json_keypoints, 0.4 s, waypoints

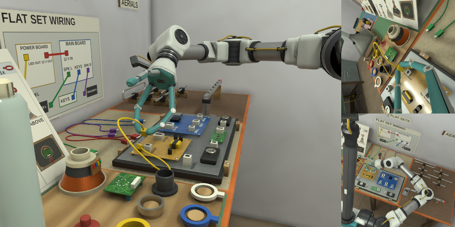R 574 129 828, -2 77 -64, 5 -64 -77, 94, tips 0 -138 177, 10 4 201, -10 5 201. Base. Camera 321 669 1042, 32 -90 -29, -94 -33 1
{"arm": {"points": [576.9, 36.9, 904.4, 571.3, 165.4, 871.4, 576.9, 92.5, 783.8], "thumb": [0.0, -138.1, 177.0], "index": [10.3, 4.3, 200.7], "middle": [-10.1, 4.7, 200.5]}, "base": [0.0, 0.0, 0.000]}

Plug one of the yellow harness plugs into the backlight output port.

{"arm": {"points": [572.8, 35.5, 899.5, 568.5, 163.9, 868.8, 570.3, 95.5, 781.9], "thumb": [0.0, -138.2, 176.9], "index": [-7.9, 2.3, 194.6], "middle": [8.1, 3.4, 194.7]}, "base": [0.0, 0.5, 0.000]}
